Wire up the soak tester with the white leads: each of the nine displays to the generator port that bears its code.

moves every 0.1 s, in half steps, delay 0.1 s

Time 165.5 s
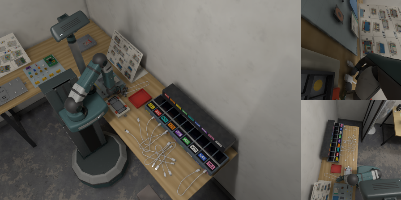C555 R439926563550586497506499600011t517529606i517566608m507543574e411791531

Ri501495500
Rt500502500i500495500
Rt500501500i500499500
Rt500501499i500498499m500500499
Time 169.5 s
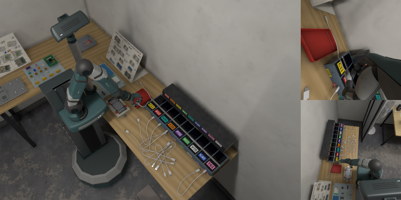C555 R470886505531591472567500574004t518533606i518560608m507545563e401756484

hold
Rm500500501
hold
hold
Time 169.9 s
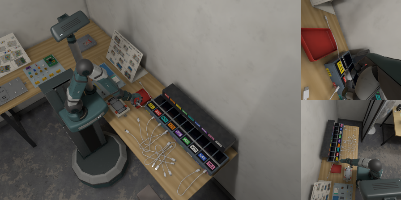C555 R470886505531591472567500574005t518533607i518559608m507545563e401756484

hold
hold
hold
hold
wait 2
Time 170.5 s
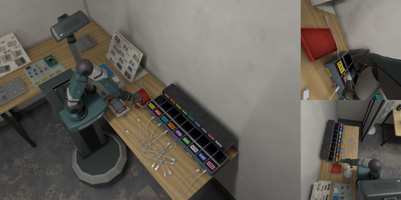C555 R470886505531591472567500574005t518533607i518559608m507545564e401756484

hold
hold
B498500500
B490500500
B476500500
